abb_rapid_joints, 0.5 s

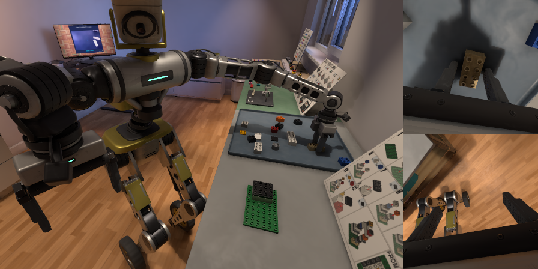R joints -11 116 17 123 115 -80 38, 331 -327 225, 0 0 -100, 0 -100 0, 110. L joints 77 57 -92 47 94 -76 27, 498 527 26, 0 0 -100, 59 -80 0, 48. Torso joints 330. Base. Camera 658 -357 520, -60 61 -51, 71 70 1
T_ROB_R: MoveAbsJ [-10.7,116.3,17.1,123.3,114.5,-80.2,37.5], vmax, fine, tool0;
T_ROB_R: g_MoveTo 110.0;
T_ROB_L: MoveAbsJ [77.3,56.6,-92.2,47.0,93.8,-75.9,26.6], vmax, fine, tool0;
T_ROB_L: g_MoveTo 48.1;
Set_torso [330.0];
Set_base [0.0,0.0,0.0];

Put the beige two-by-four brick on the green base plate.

T_ROB_L: g_MoveTo 12.9;
Set_base [0.3,-0.1,0.0];
